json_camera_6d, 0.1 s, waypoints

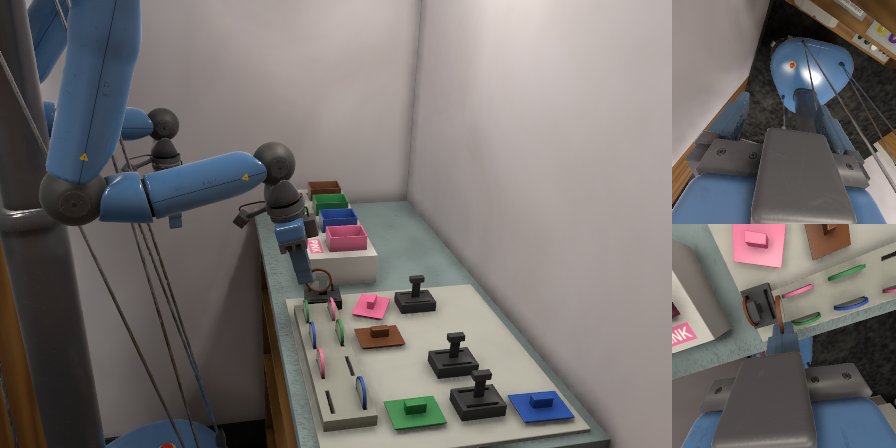R -58 96 1096, 22 90 39, 3 39 -92, 3. L -400 -21 1423, -2 92 40, 44 36 -82, 94. Base. Camera 617, 2 -92 -40
{"right": {"position": [-0.058, 0.096, 1.096], "rotation": [0.975, -0.214, -0.056, 0.033, 0.389, -0.921], "gripper": 0.003}, "left": {"position": [-0.400, -0.021, 1.423], "rotation": [0.899, -0.156, 0.410, 0.438, 0.365, -0.822], "gripper": 0.094}, "base": [0.000, 0.000, 0.000]}

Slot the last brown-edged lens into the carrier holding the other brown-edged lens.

{"right": {"position": [-0.060, 0.105, 1.118], "rotation": [0.965, -0.263, 0.014, 0.121, 0.394, -0.911], "gripper": 0.000}, "left": {"position": [-0.400, -0.021, 1.423], "rotation": [0.899, -0.159, 0.409, 0.438, 0.367, -0.821], "gripper": 0.094}, "base": [0.000, 0.000, 0.000]}
